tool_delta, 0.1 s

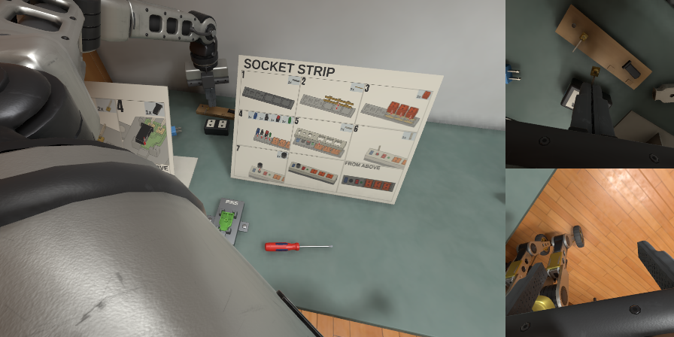R 411 190 -167, 0 100 0, 70 0 -72, 110. L -124 451 597, -1 100 1, 99 0 17, 0. Base. Head 46 53. Camera 1330, 0 80 61, 100 0 0

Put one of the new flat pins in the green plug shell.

R500500500 L473489468500502543499 B500500500
